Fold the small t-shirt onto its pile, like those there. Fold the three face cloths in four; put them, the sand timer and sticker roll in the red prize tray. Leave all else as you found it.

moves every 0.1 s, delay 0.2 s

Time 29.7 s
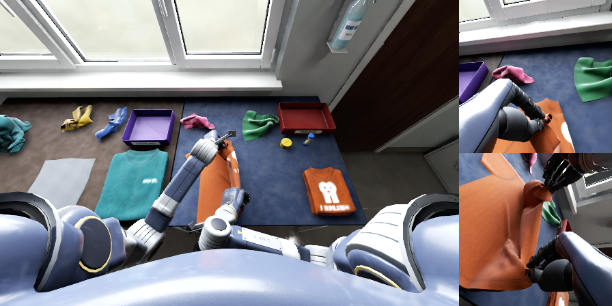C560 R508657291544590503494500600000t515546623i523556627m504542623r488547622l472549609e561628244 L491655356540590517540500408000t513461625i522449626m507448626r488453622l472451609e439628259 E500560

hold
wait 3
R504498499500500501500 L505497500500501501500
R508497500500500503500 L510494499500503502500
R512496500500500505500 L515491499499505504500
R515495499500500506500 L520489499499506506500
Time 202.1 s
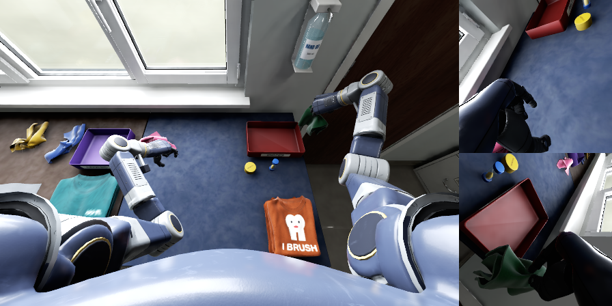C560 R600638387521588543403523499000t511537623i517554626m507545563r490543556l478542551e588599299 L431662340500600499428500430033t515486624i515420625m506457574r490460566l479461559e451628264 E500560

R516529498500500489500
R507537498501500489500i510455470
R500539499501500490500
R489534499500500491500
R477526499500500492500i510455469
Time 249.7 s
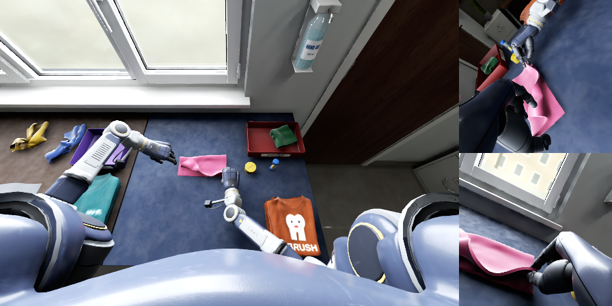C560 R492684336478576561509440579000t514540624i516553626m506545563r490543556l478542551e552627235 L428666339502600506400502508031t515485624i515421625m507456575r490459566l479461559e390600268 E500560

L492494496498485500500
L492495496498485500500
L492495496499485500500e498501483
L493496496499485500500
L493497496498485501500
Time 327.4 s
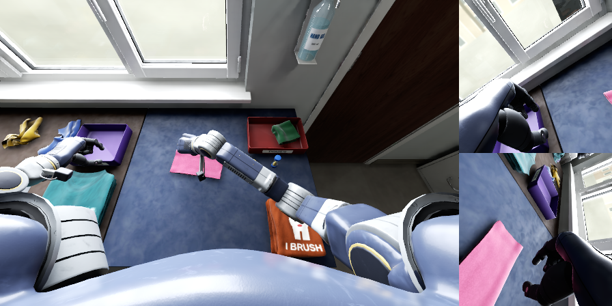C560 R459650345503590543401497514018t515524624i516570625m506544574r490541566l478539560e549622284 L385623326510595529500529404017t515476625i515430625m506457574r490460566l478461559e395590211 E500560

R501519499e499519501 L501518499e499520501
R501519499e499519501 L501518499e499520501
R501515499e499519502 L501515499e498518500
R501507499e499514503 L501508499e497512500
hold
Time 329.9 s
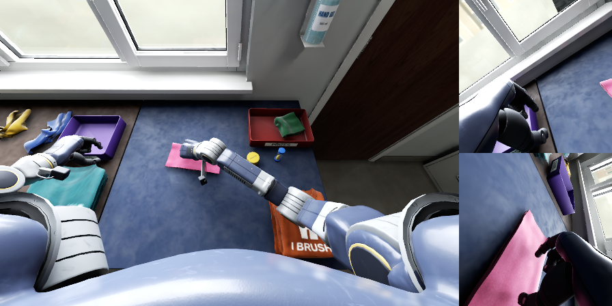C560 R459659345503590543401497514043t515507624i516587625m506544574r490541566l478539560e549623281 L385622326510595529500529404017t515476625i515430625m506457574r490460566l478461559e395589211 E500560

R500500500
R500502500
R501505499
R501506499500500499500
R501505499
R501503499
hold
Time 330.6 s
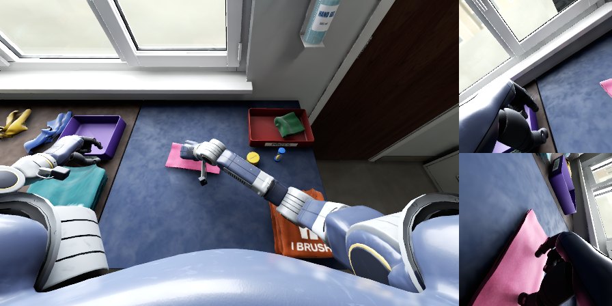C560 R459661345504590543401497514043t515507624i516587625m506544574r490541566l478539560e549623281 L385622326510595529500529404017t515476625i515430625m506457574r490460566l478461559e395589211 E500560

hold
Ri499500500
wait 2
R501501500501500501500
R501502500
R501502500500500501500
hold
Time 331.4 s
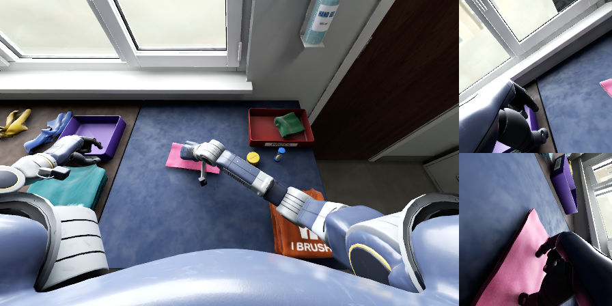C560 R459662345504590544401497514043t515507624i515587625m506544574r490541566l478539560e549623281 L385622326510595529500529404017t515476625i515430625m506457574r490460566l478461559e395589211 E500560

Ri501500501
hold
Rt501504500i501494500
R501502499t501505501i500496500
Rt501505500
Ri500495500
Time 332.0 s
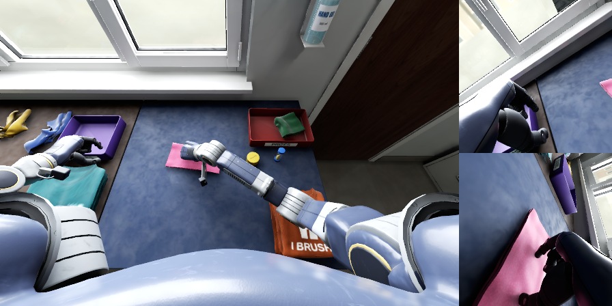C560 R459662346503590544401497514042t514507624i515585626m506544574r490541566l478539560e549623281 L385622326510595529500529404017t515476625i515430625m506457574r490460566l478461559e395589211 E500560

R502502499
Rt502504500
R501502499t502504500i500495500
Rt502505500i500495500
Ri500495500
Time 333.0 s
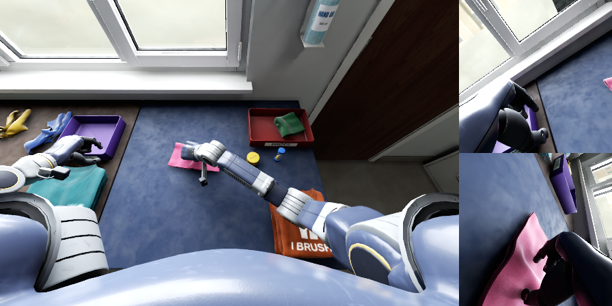C560 R459663346503590544401497514030t513514625i515574626m506544574r490541566l478539560e549623281 L385622326510595529500529404017t515476625i515430625m506457574r490460566l478461559e395589211 E500560

Rt502506500i500494500
Ri501493500
Rt503506500i501493500
Rt503506500i501492500
Rt503507500i501492500
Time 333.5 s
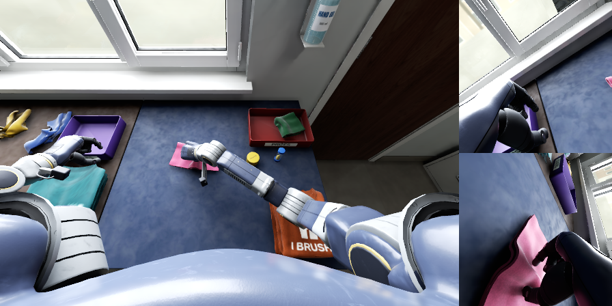C560 R459662346503590544401497514022t513518625i515567626m506544574r490541566l478539560e549623281 L385622326510595529500529404017t515476625i515430625m506457574r490460566l478461559e395589211 E500560

Rt502507499i501492499
Rt502507500i501491499
Rt502507500i501491499
hold
Rt501508500i501492499
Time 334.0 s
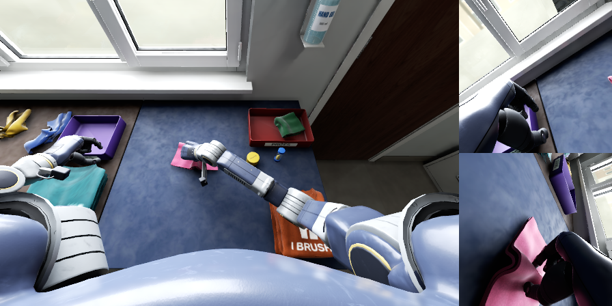C560 R459662346503590544401496514012t513524625i516559626m506544574r490541566l478539560e549623281 L385622326510595529500529404017t515476625i515430625m506457574r490460566l478461559e395589211 E500560

Rt502508499i501496499
Rt502509499
Rt502506499i501496499
Rt503521494i503480492m500500498r500500499l501500499
Rt506536485i507465481m500500497r500500497l501500497
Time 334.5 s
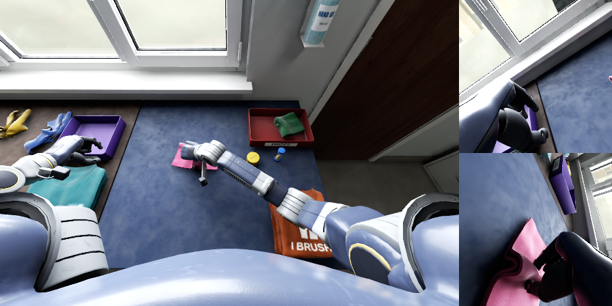C560 R459662346503590544401496514006t513528625i516554626m506544574r490541566l478539560e549623281 L385622326510595529500529404017t515476625i515430625m506457574r490460566l478461559e395589211 E500560

Rt508547476i509456470
Rt507547475i507458469m500500497r500500497
Rm500500497r500500497l501500498
Ri510458470m500500497l501500498
Rm500500497r500500497l500500498
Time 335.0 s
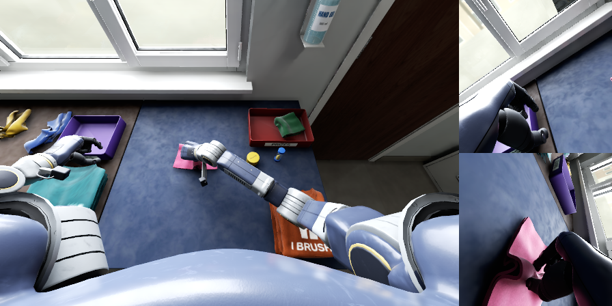C560 R459662346503590544401496514000t513533624i517551625m506544571r490540562l479539557e549623281 L385622326510595529500529404017t515476625i515430625m506457574r490460566l478461559e395589211 E500560

Rm500500497r500500497l500500498
R501502499m500500497l500500498
R501499499m500500497r500501497l500501498
R501494499m500500497l500501498
R501486499m500501498
R500480500m500501498r499501499l500501499
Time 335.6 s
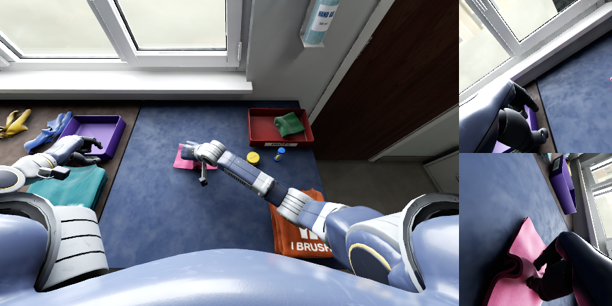C560 R459662345503590544401496514000t512534624i517551626m506544565r490540558l479540553e549623281 L385622326510595529500529404017t515476625i515430625m506457574r490460566l478461559e395589211 E500560

R500474500l500501499
R501470499499500499500r500502499
R501469499
R501469501500499500500
R504471506
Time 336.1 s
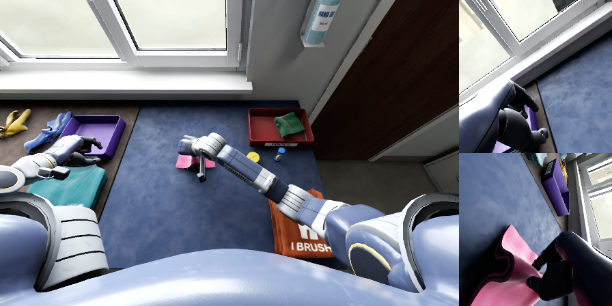C560 R459651345503590543401497514000t512534624i517552626m506545563r490542556l478542551e549622284 L385621326510595529500529404017t515476625i515430625m506457574r490460566l478461559e395589211 E500560

R507472511501499500500
R510475515501498499500
R512479518501498499500
R514483521501498500500
R516487522501498501500
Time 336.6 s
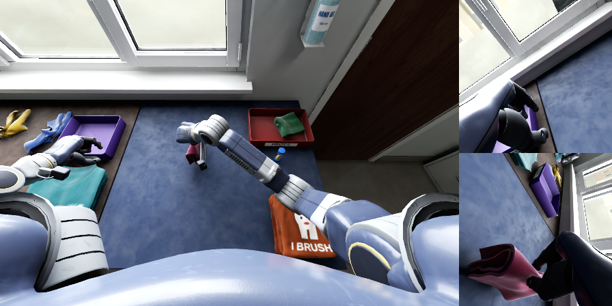C560 R462636350503590544401497512000t512534624i517552626m506545563r490543556l478542551e548618290 L385622326510595529500529404017t515476625i515430625m506457574r490460566l478461559e395589211 E500560

R519491522501498501500
R520493522501497500500
R520494522501497500500
R521495522501498500500
R522497521501498501500
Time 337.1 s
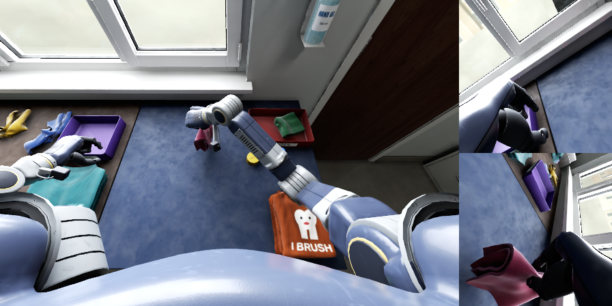C560 R470629362500589546400497507000t513534624i516552626m506545563r490543556l478542551e551615296 L385622325510595529500529404017t515476625i515430625m506457574r490460566l478461559e395589210 E500560

R522497520501498501500
R520498518501498500500
R516498514
R512499510501499500500
R509499507
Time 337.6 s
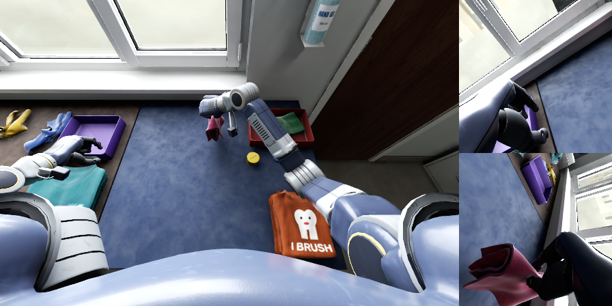C560 R481628374498588547400496503000t513534624i516552626m506545563r490543556l478542551e555612299 L385622325510595529500529404017t515476625i515430625m506457574r490460566l478461559e395589210 E500560

hold
R502499500
hold
hold
hold
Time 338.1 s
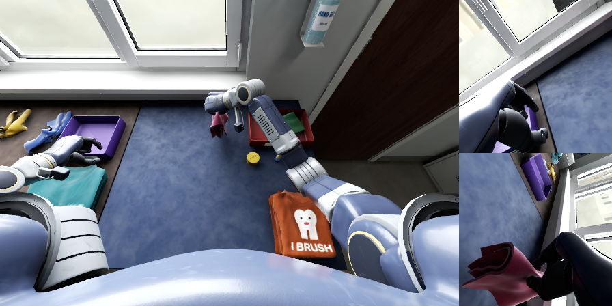C560 R485627378497588548400496502000t513535624i516552626m506545563r490543556l478542551e556611300 L385622325510595529500529404017t515476625i515430625m506457574r490460566l478461559e395589210 E500560

hold
hold
hold
Ri510456469
hold
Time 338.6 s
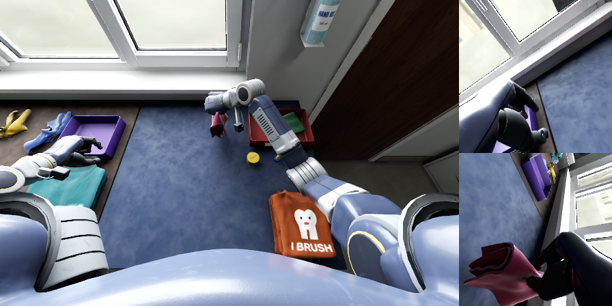C560 R485628378497588548400496502000t513535624i516552626m506545563r490543556l478542551e556611300 L385622325510595529500529404017t515476625i515430625m506457574r490460566l478461559e395589210 E500560

hold
hold
hold
hold
R504501502500499501500
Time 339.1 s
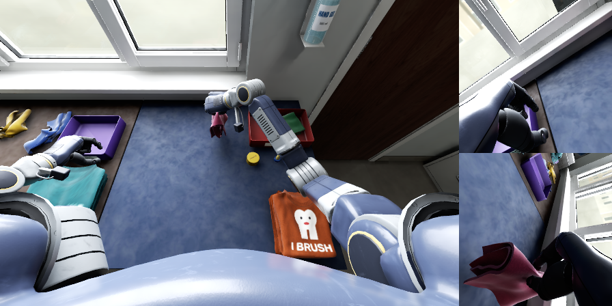C560 R485628378497588548400496502000t513535624i517552626m506545563r490543556l478542551e556611300 L385622325510595529500529404017t515476625i515430625m506457574r490460566l478461559e395589210 E500560

R507502504
R511503507500500502500
R514504509501500503500
R518507512501499503500
R521508513501499503500i510455469
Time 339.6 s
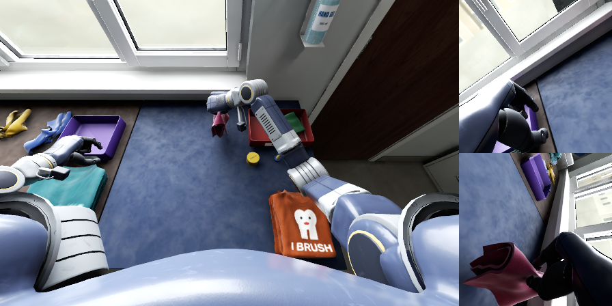C560 R487629380495588548400494502000t513535624i517553626m506545563r490543556l478542551e557611300 L385622325510595529500529404017t515476625i515430625m506457574r490460566l478461559e395589210 E500560

R522508512501499504500
R523509511501499505500
R524510510501499505500
R525510508501500505500
R525509507501500505500
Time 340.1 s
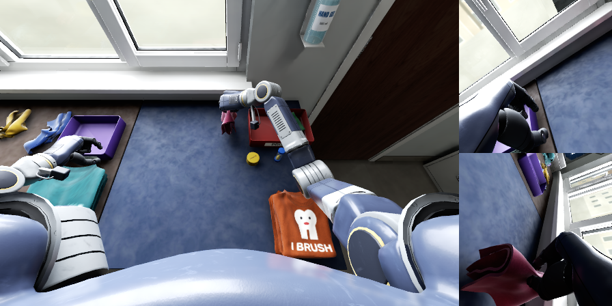C560 R497633387488586549401487500000t513535624i517553626m506545563r490543556l478542551e561612298 L385622325510595529500529404017t515476625i515430625m506457574r490460566l478461559e395589210 E500560

R525509507501500505500
R526510506500500506500
R526510504500500506500
R526509502501500506500
R526509500500500506500
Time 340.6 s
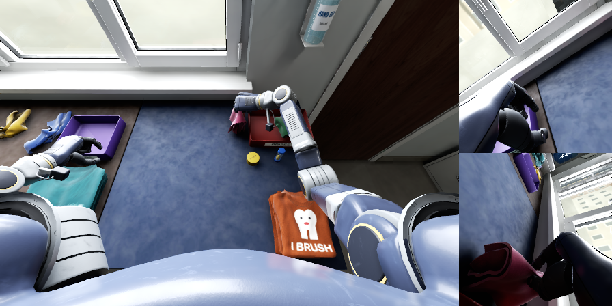C560 R510639392479584550403477500000t512536624i517553626m506545563r490543556l478542551e564613296 L385622325510595529500529404017t515476625i515430625m506457574r490460566l478461559e395589210 E500560

R527508499500500506500
R527507499500500505500t509541477
R527508499500500505500e510497500
R527509499500500506500
R527510499500500505500t509540477
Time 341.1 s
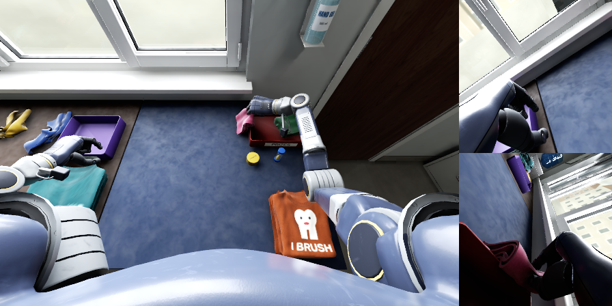C560 R524644392470581550406466500000t512536623i516554626m506545563r490543556l478542551e567614294 L385622325510595529500529404017t515476625i515430625m506457574r490460566l478461559e395589210 E500560

R526510500500500503500
R525511499500500502500
R525511499500500503500
R525511499
R524510500
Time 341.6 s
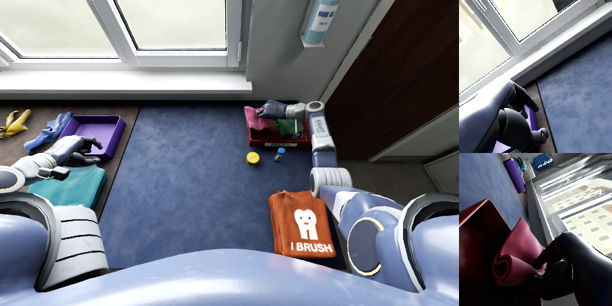C560 R538649392464579550409458500000t512537623i516554626m506545563r490543556l478542551e571611295 L385622325510595529500529404017t515476625i515430625m506457574r490460566l478461559e394589210 E500560

R521509499500500500500
R517508499
R513506499
R509503499
R505501499
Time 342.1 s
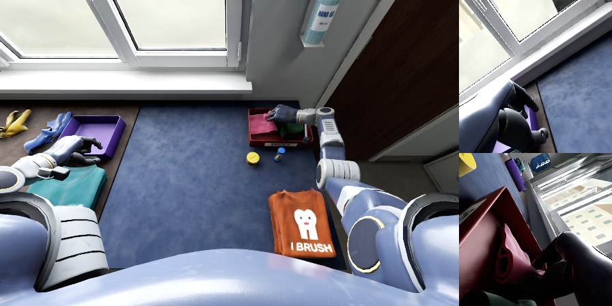C560 R550655393462578550410456500000t512537623i516554626m506545563r490543556l478542551e575606300 L385622325510595529500529404017t515476625i515430625m506457574r490460566l478461559e394589210 E500560

R502500499
hold
hold
R501500499
R501502499
R502505499
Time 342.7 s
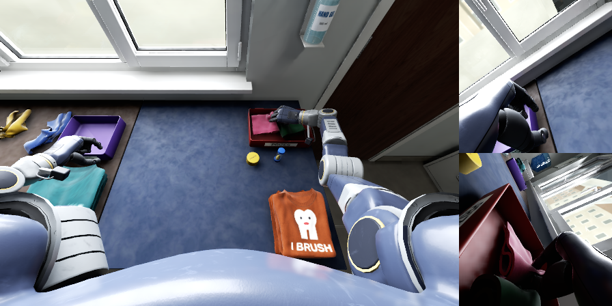C560 R552656393462578550410456500000t512537623i516554626m506545563r490543556l478542551e576605301 L385622325510595529500529404017t515476625i515430625m506457574r490460566l478461559e394589210 E500560

R502507498
R502506498
hold
R501501499
hold
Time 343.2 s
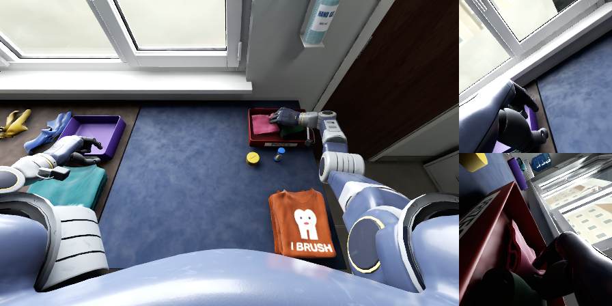C560 R553659392462578550410456500000t512537623i516554626m506545563r490543556l478542551e576603303 L385622325510595529500529404017t515476625i515430625m506457574r490460566l478461559e395589210 E500560

hold
R500501499t509538479i510454469
R499501499t507528487i507466480m500500503r499499502l500499501
R498499499t505507497i502492495m500499506r500499504l501499503
R498498499t504490501i499513499m500499510r500497507l501498507
R499498499t504488502i499514499m500499508r500498508l500499505
R499497499t504487502i498514499m500500502
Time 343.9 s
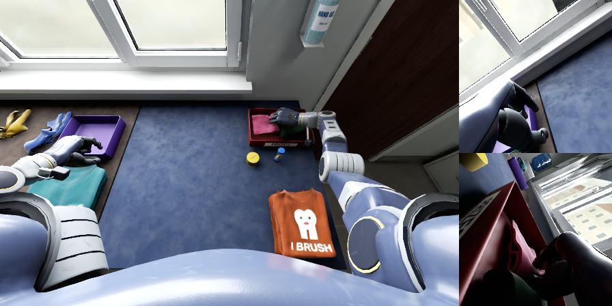C560 R553659392462578550410456500000t512537623i517557626m506544567r490542559l478540553e576603303 L385622325510595529500529404017t515476625i515430625m506457574r490460566l478461559e394589210 E500560

R500497498t502490501i498507500m500500502l500500502
R500497499t501493500i499501500
R500497499r500500501
R500497499l501500501
Rt499502500
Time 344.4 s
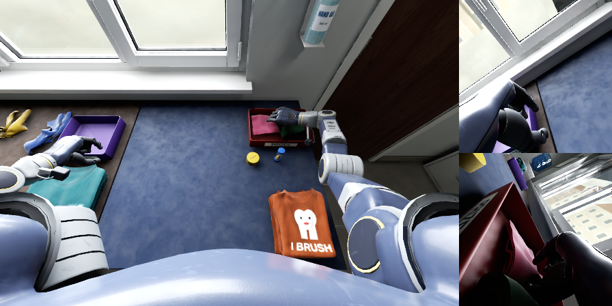C560 R552658393462578550410457500020t516522625i515570625m507543573r490540566l478539558e576604302 L385622325510595529500529404017t515476625i515430625m506457574r490460566l478461559e394589210 E500560

R501498499t499504500i500499500
hold
Rt500503500
R500499499
R500498499
R501494498500500498500
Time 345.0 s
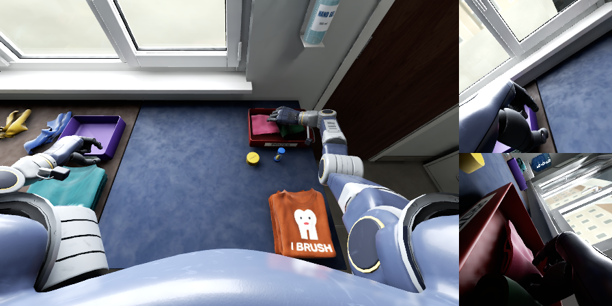C560 R553658392462578550410457500016t515525624i515569625m507543574r490540566l479539559e576604302 L385622325510595529500529404017t515476625i515430625m506457574r490460566l478461559e394589210 E500560

R502490496500500497500
R502484494499500496500
R501480492498500495500
R500475490497501494500
R499472488496503494500e506509484
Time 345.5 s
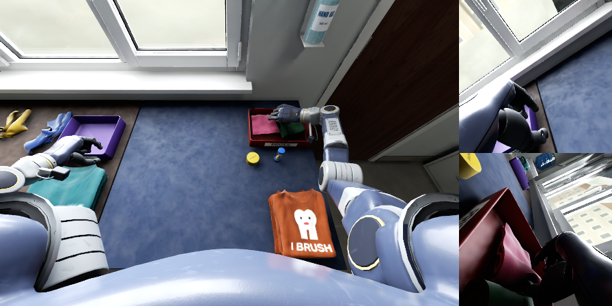C560 R553652391466580549408461500016t515525624i515569625m507543574r490540566l479539559e576608298 L385622325510595529500529404017t515476625i515430625m506457574r490460566l478461559e394589210 E500560

R498472487495505495500
R497473486494506497500
R495473484493506497500
R493474483494506497500
R492476483494506497500
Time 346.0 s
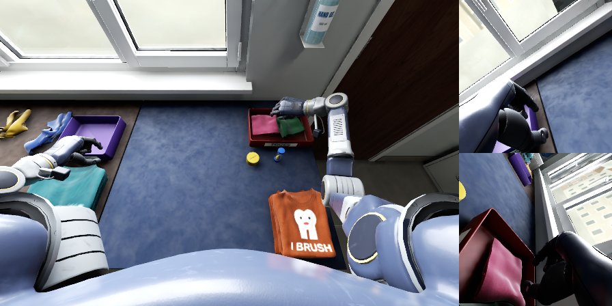C560 R553638384478587544405471511016t515525624i515569625m507543574r490540566l479539559e578613289 L385622325510595529500529404017t515476625i515430625m506457574r490460566l478461559e394590210 E500560

R492478483494506497500
R492481484495505497500
R493485487496504498500
R494489490497503499500
R496493493498501499500
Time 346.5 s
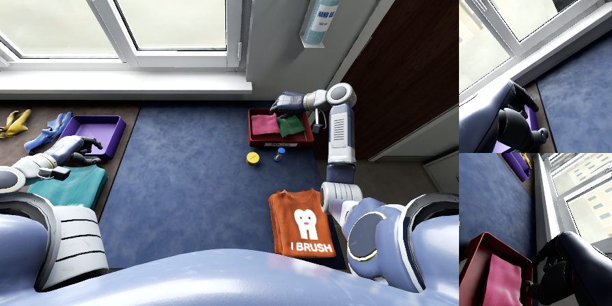C560 R548627375488592536405479524016t515525624i515569625m507543574r490540566l479539559e578616285 L385622325510595529500529404017t515476625i515430625m506457574r490460566l478461559e395590210 E500560

R498497496
R500499498500500500500
hold
hold
R501498500
R501495500e502495501 L500495499e499496501
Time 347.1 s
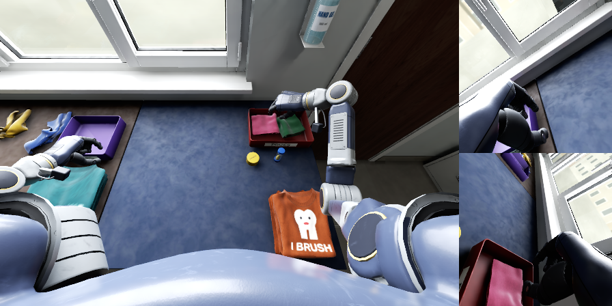C560 R547624373490593534406480526016t515525624i515569625m507543574r490540566l479539559e577616285 L385622325510595529500529404017t515476625i515430625m506457574r490460566l478461559e395590210 E500560

R500489499e501489501 L501488499e499490501
R500483499e500483500 L501482499e499483501
R501477499e500479501 L501477499e499479501
R501473499e501477503 L500473499e498477501
R500475499e501478502 L501475499e498478501
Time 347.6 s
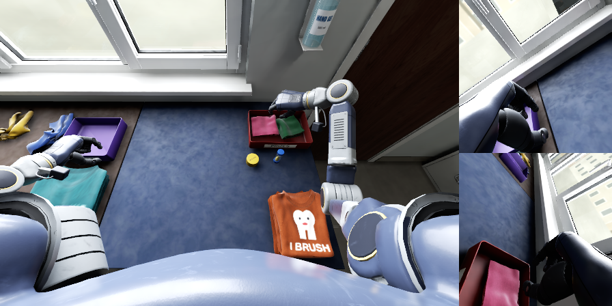C560 R547624373490593534406480526016t515525624i515569625m507543574r490540566l479539559e578616285 L385621325510595529500529404017t515476625i515430625m506457574r490460566l478461559e394589210 E500560

R500479499e500479501 L501479499e499479501
R501480499e500480500 L501480499e500480501
R501480499e500480500 L500479499e500480501
R501480498e500480500 L500479499e500480501
R501480498e500479500 L501480499e500480501
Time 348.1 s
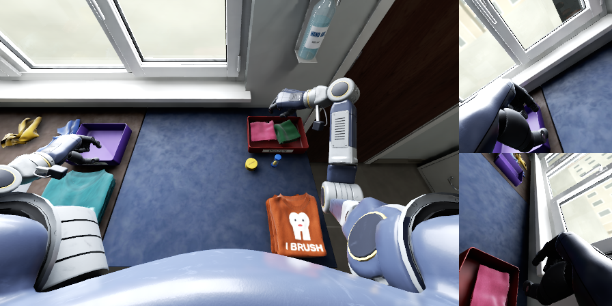C560 R547622373490593534406480526016t515525624i515569625m507543574r490540566l479539559e578616285 L385620325510595529500529404017t515476625i515430625m506457574r490460566l478461559e394589210 E500560

R501479499e500479501 L501479499e499479501
R500480499e500479501 L501479499e499480501
R500479499e500479501 L501479499e499480501
R501480499e500479500 L501480499e500480501
R501480499e500479500 L500481499e500480501
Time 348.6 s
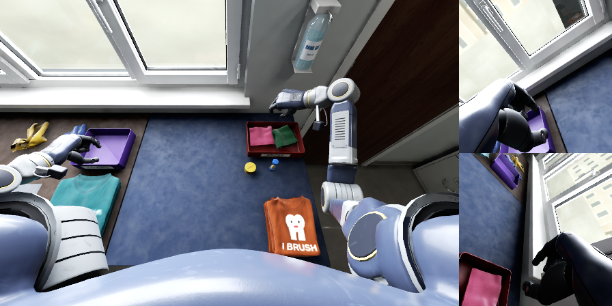C560 R547622373490593534406480526016t515525624i515569625m507543574r490540566l479539559e578616285 L385620325510595529500529404017t515476625i515430625m506457574r490460566l478461559e394589210 E500560

R501484499e499481499 L500484498e501482501
R500490499e499486499 L501489498e501487501
hold
R501499499
hold
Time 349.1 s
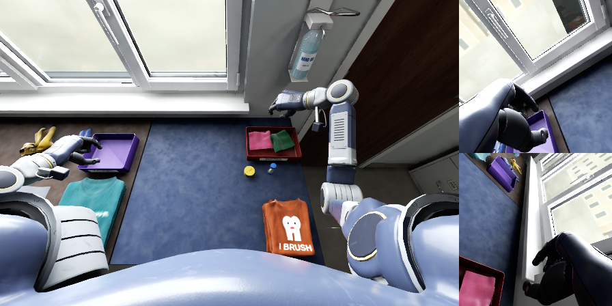C560 R547624373490593534406480526016t515525624i515569625m507543574r490540566l479539559e578616285 L385622325510595529500529404017t515476625i515430625m506457574r490460566l478461559e395589210 E500560

hold
hold
E503499
E520493
E549484
E584473
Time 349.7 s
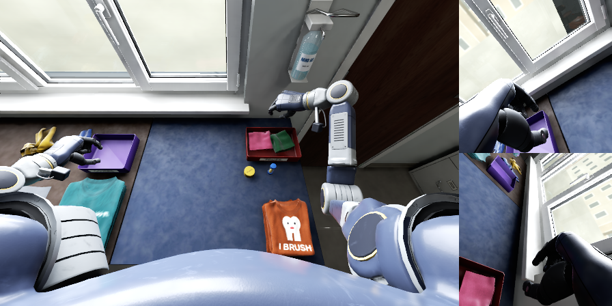C560 R547624373490593534406480527016t515525624i515569625m507543574r490540566l479539559e578616284 L385622326510595529500529404017t515476625i515430625m506457574r490460566l478461559e395589211 E500560

E614464
E634458
E642455
L500499499 E638456
E620461
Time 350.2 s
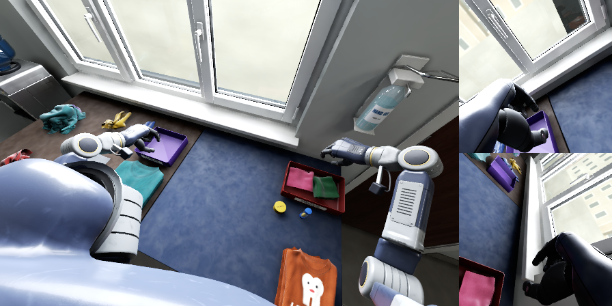C552 R601626336506593535427480565016t515525624i515569625m507543574r490540566l479539559e590618243 L434623364522595522458529414017t515476625i515430625m506457574r490460566l478461559e392591257 E526552

E592471
E556482
hold
hold
hold
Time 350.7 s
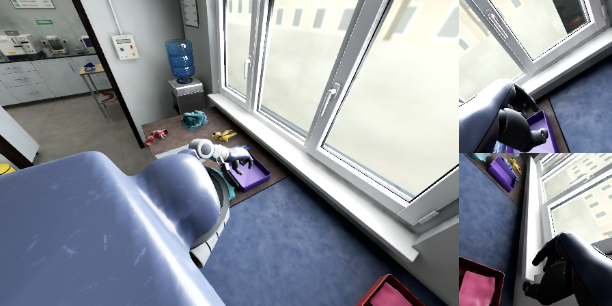C541 R639629257525593525477480595016t515525624i515569625m507543574r490540566l479539559e577621187 L519626375531595505417529453017t515476625i515430625m506457574r490460566l478461559e423594311 E561541

hold
hold
hold
R497498495501502501500 L500498497e502505498
R495497491502504501500 L501497495501500499500e503509495
R492496486503507500500 L501496492502500498500e503511491
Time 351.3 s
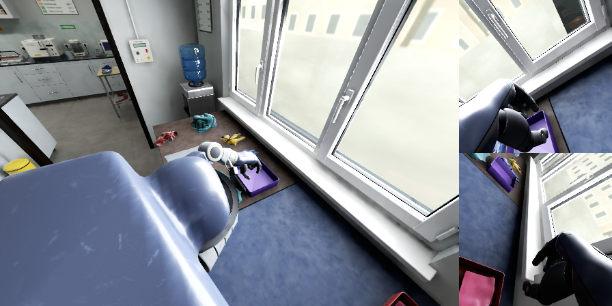C540 R640629251526593525481480596016t515525624i515569625m507543574r490540566l479539559e575621184 L524626374531595504415529456017t515476625i515430625m506457574r490460566l478461559e426594314 E563540

R490495483504509501500 L501495490502501498500e504513489
R488493478505511501500 L502494488502501498500e506516487
R486492475506513501500 L502493486503501497500e508519484
R485492474507514502500 L503493485503501497500e506515485
R485492474507513502500 L503493485502501497500
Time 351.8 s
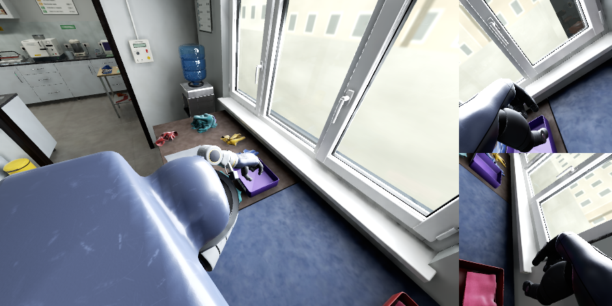C540 R635626243529592527497473596016t515525624i515569625m507543574r490540566l479539559e566626182 L525624370534594507416534458017t515476625i515430625m506457574r490460566l478461559e428601308 E563540

R486492474506513502500 L503493486502501497500
R486492474506513502500 L503493486503501497500
R485492474506514502500 L503493486503500497500
R485492474506514502500 L503493485503500497500
R485492474506513501500 L503493486503501497500
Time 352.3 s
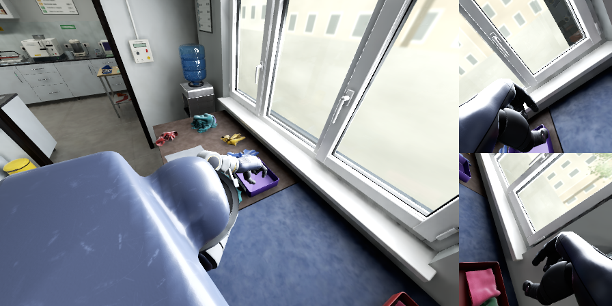C540 R628622229533589531523461589016t515525624i515569625m507543574r490540566l479539559e550632184 L528620363540591512417541461017t515476625i515430625m506457574r490460566l478461559e430606300 E563540

R485493475506513501500 L503493486502501497500
R485493475507513502500 L503493485502501497500
R485492474507514502500 L503493486503501497500
R485492474506514502500 L503493486503501496500
R486492474506513502500 L503493486502501496500
